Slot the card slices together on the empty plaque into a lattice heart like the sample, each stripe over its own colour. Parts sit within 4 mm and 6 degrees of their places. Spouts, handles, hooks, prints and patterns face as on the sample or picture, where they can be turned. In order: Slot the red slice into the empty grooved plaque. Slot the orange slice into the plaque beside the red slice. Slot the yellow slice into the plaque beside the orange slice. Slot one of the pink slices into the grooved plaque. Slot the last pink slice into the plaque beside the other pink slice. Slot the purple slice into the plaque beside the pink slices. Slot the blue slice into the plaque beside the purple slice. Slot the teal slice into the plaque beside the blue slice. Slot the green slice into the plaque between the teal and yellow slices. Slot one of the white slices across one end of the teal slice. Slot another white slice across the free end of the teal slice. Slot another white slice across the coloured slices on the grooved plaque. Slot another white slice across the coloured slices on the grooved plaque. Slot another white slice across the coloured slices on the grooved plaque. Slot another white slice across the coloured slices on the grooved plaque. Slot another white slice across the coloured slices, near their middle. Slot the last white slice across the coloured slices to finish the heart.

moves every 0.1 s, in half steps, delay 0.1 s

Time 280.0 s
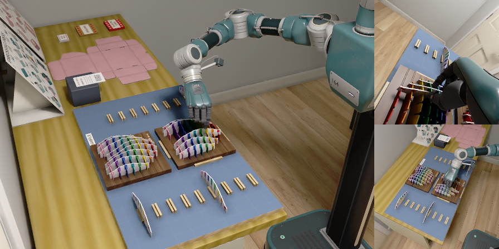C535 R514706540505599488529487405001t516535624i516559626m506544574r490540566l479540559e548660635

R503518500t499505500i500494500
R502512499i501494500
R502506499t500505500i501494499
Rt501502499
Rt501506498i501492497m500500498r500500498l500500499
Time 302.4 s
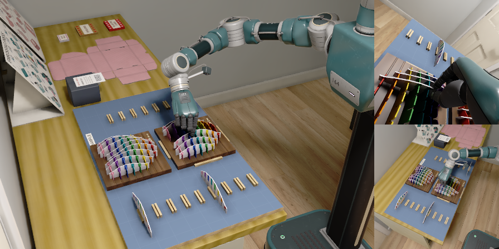C535 R504711536505599488529487405000t516540624i516552626m507545563r490543556l478542551e543664626

hold
hold
hold
R503504500
R503502500
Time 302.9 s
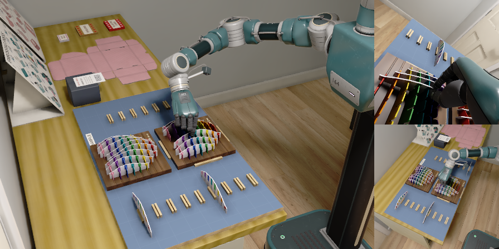C535 R504711536505599488529487405000t516541624i516552626m507545563r490543556l478542551e543664626

R506502501
hold
R506504501
R506504501
R506506501
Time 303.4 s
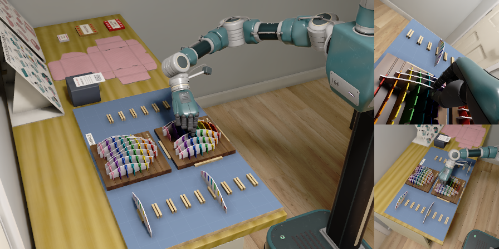C535 R505711536505599488529487405000t516541624i516552626m507545563r490543556l478542551e543664627

hold
R503506500
R502506499
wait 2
R500502497
R499500498
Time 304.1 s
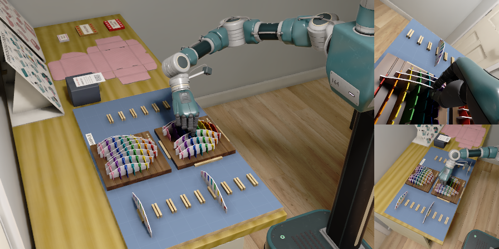C535 R505711536505599488529487405000t516541624i516552626m507545563r490543556l478542551e543664627

R497498497
R495498497
R495500497
R497502497t502512496
R499504498
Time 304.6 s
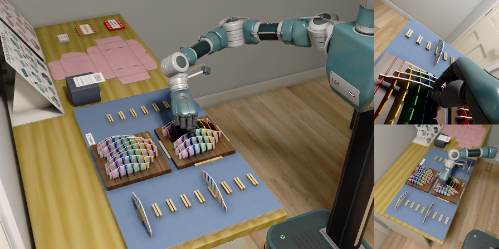C535 R504710536505599488529487405000t516541624i517552626m507545563r490543556l478542551e543664626

R499506498
R502508499
hold
R502508499
hold
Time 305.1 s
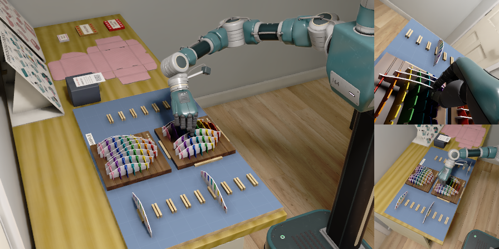C535 R504711536505599488529487405000t516540624i517552626m507545563r490543556l478542551e543664626

hold
R503504500497496500500
R503498500496492498500
R503496500496488498500
R504496499494488499500
R504498499494492499500
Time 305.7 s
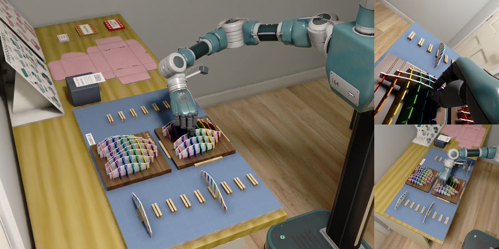C535 R504710536507599486534484407000t516540624i517552626m507545563r490543556l478542551e543665625

R504500499
R503502497t501513495
R502504499
R502504499
R502506499
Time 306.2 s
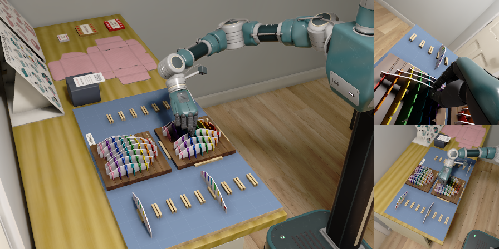C535 R504710536507598484536482409000t516540624i517552626m507545563r490543556l478542551e543665625

hold
hold
R503500497507508502500
R503496497511516504500
R505496496512518506500
R505496496512518506500
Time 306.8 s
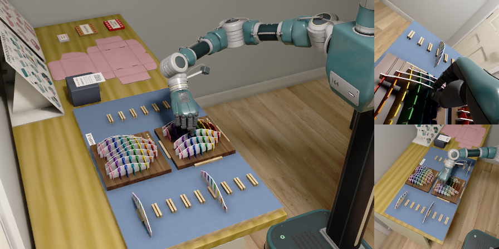C535 R504710536505599488530487405000t516540624i517552626m507545563r490543556l478542551e543664626

R503498497508512504500
R502500499
R502502499
R502504499
hold
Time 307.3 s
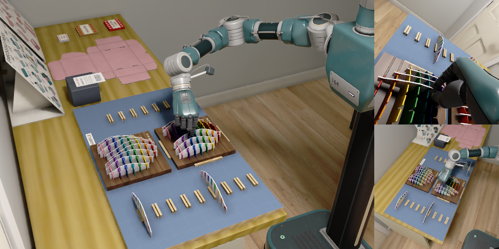C535 R504710535502600492524492403000t515540624i517551626m507545563r490543556l478542551e543663627

R502506499
hold
hold
hold
R501500502496494498500
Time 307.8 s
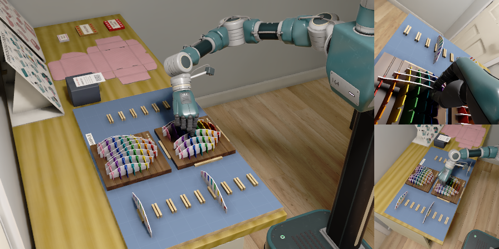C535 R504711535502600492524492403000t515540624i517551626m507545563r490543556l478542551e543663627

R503498503492490496500
R501498502492492496500
hold
hold
R503496500t501509497i502489496
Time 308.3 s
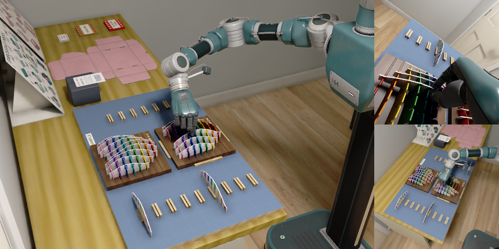C535 R504710536505599488528487405000t515540624i517552626m507545563r490543556l478542551e543664626

Rt501503499i501496499
Rt500499500i500501500
R503496497t500499500
Rt500498500i499502500
Rt500498499i499504500
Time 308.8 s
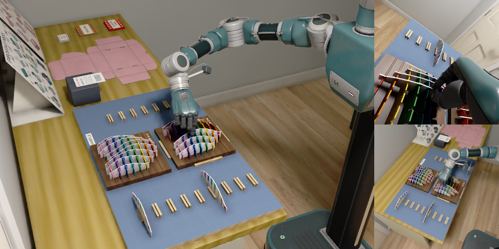C535 R504710536505599488528487405000t515538624i517552626m507545563r490543556l478542551e543664627

R503498500t500497499i498510501
Ri499511501
Rt500499500i499510500
R502498499t500501501i500504499m500499505r500498503l500500502
Rt500501501i500500498m500500505r500498507l501498505
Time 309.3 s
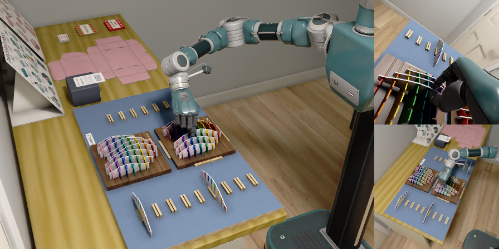C535 R504710536505599488528487405002t515535623i516559627m507545563r490543556l478542551e543664627

R502496499m500499505l501497505
R503490500m500498504r500499503l501498505
R503480500m500498504r500500502l500500503
R502468499t500499500m500499504r500500502l500500502e496482501
R499462496l500500502
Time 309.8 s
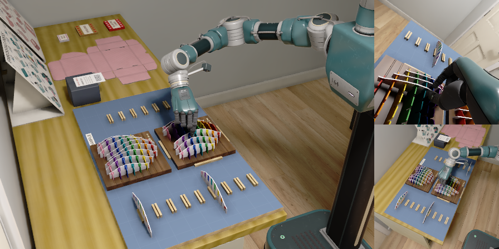C535 R504707536505599488528487405000t515535624i516559625m507542571r490540563l479540558e543663627

R491476492r500500502
R483498488m499501501r500500502
R480514488
R486516488m500501501
R495510494m500501501
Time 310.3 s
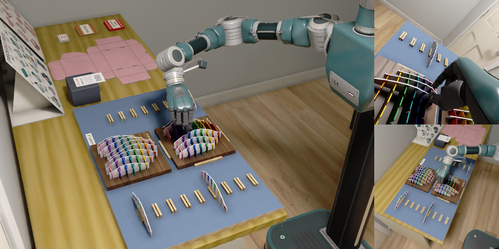C535 R500705534505599488528487405001t515535624i516559625m506543573r490540566l479540559e541662624

hold
hold
R501508502501498502500
R503516503
R504520502
R503518500t500503500i500498500
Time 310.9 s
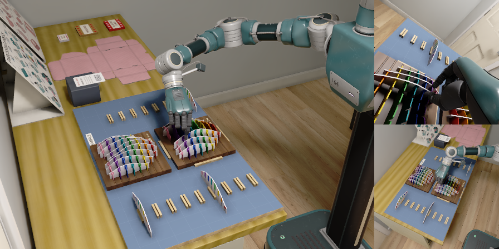C535 R499707534504599488529487405002t515535624i516559625m506544574r490540566l479540559e541663623

R503516500t500505500i500495500
R503514500t500505500
Rt500505500i501495500
Rt500505500i500498500
Rt501504498i501495498
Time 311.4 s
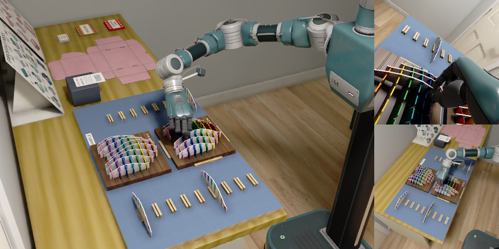C535 R499711534504599488529487405000t515540625i516555626m506544574r490540566l479540559e541664623

Rt501508496i502490495m500500497r500500497l500500498
Rt502513494i503484493
Rm500500497r500500497l501500497
Rm500500497r500500497
Rt501513495m500500497l501501498
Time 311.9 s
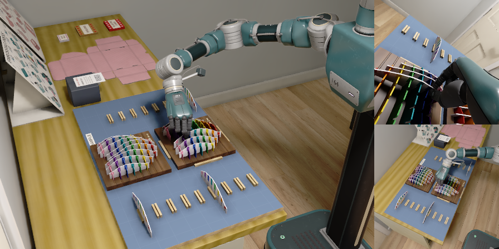C535 R499711534504599488529487405000t515542623i517553625m506544571r490540563l479540557e541664623

R502500499m500500497r500500497l500500498
R500500497t502514495m500500497r500500497l500500498
R501502494i503485494m500500497l500500498
R502502496t502514494m500500497r500501497l500501498
R503502497m500500497l500501498
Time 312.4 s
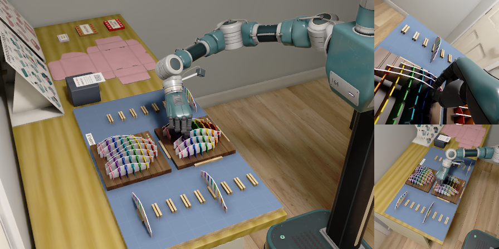C535 R499712534504599488529487405000t515542624i518553625m506544566r491540559l479540554e541665622

R506502501
R506504501m500501498r499501499l500501498
hold
R503504500
R503506500i499485493r500501499
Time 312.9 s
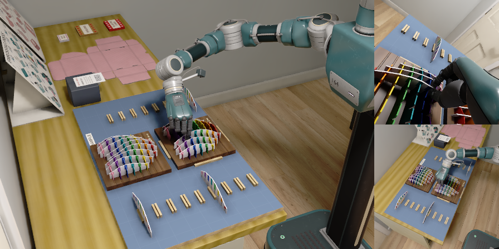C535 R499712534504599488529487405000t516542623i520553625m506545563r490542557l478542551e541665622

R502506499
hold
R500508497
Rt503514495r500501500
R502500499
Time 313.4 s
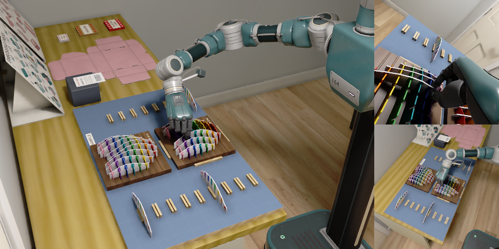C535 R499712534504599488529487405000t516542623i519553625m506545563r490542556l478542551e541665622

hold
hold
R503500500
hold
hold
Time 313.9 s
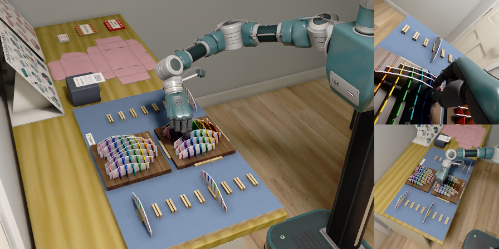C535 R499712534504599488529487405000t516542623i519553625m506545563r490543556l478542551e541665622

R502498499503506500500
R503498497505512503500
R503496497509516505500
R503496497512518506500
R502496496508512504500
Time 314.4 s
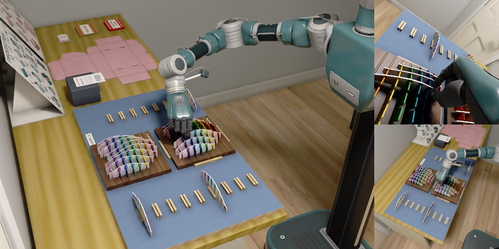C535 R499712534501600493521493403000t516542624i519553625m506545563r490543556l478542551e541664623

hold
hold
hold
hold
R503498500
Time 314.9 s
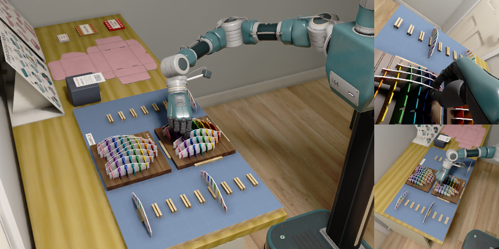C535 R499711533500600495518495402000t516542624i519553625m506545563r490543556l478542551e541663624

Rt504515494
R503500503
hold
R501502502
hold
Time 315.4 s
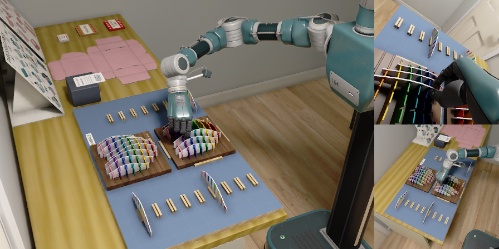C535 R499711534500600495518495402000t516542623i519553625m506545563r490543556l478542551e541663624

R503502500
R503502500
R503504500
hold
hold
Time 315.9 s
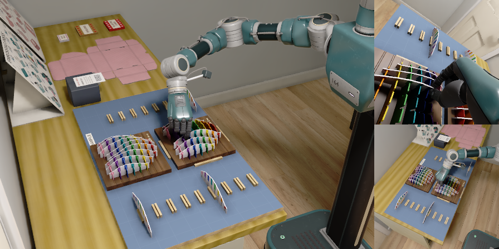C535 R499712534500600495518495402000t516542623i519553625m506545563r490543556l478542551e541663624

hold
hold
Rt505514494
R502502499
R500502497
hold
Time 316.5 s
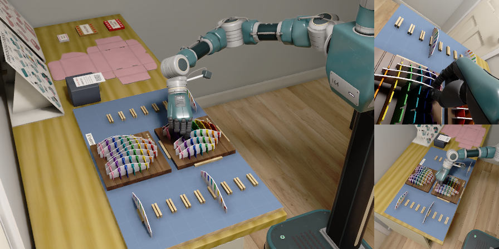C535 R499712534500600495518495402000t517542623i519553625m506545563r490543556l478542551e541663624

R502502499
R503502500
R503504500
hold
R504506499
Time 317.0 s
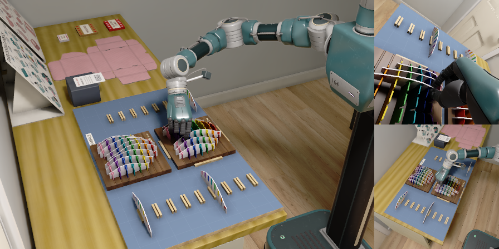C535 R499713534500600495518495402000t517542623i519553625m506545563r490543556l478542551e541663624

hold
R503504500
R502504499
R502506499
hold
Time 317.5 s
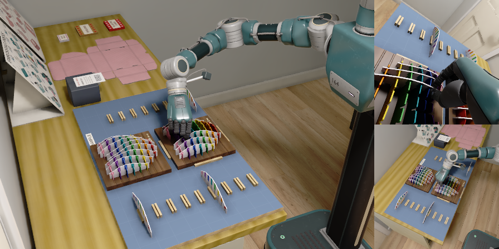C535 R499713534500600495518495402000t517542623i519553625m506545563r490543556l478542551e541664624

R503506500
R503506500
R503508500
hold
R502498499
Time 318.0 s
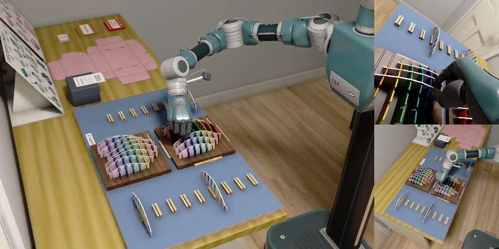C535 R499714534500600495518495402000t517542623i519553625m506545563r490543556l478542551e541664624

hold
R502500499
hold
Rt506514495
hold
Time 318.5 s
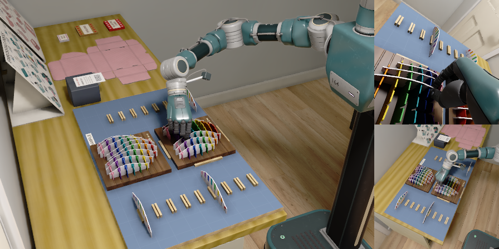C535 R499714534500600495518495402000t517542623i519553625m506545563r490543556l478542551e541664624

hold
R503498500499496498500
R503498500496494498500
R504498499496492498500
R504498499496492498500
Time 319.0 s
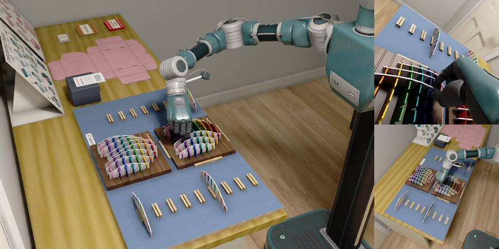C535 R499713534501600494520494402000t517542624i519553625m506545563r490543556l478542551e541664623

hold
R504500499
R504502499
hold
R502504499
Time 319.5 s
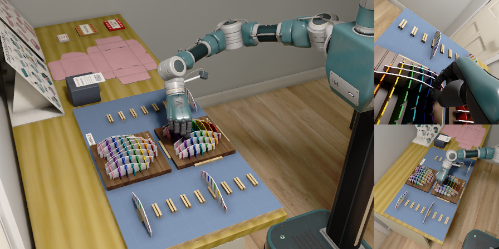C535 R499713534502600492523492403000t517542624i519553625m506545563r490543556l478542551e541665623

hold
R504506499
hold
R503506500
hold
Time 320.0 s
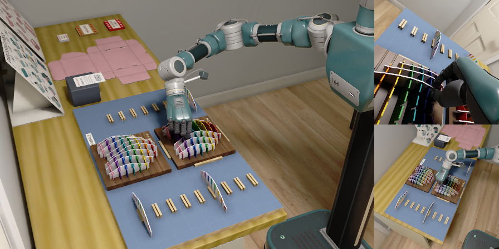C535 R499714534502600492523491403000t517542624i519553625m506545563r490543556l478542551e541665623

hold
R502502499500498500500
R500500497497494500500
R499500498496494498500
R499502498496496498500
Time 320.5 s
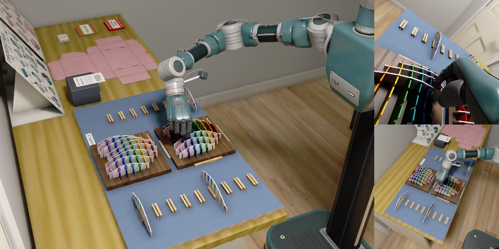C535 R499714533503600491525491404000t518542624i519553625m506545563r490543556l478542551e541665622

hold
R500504500
hold
R502506499
R503506500
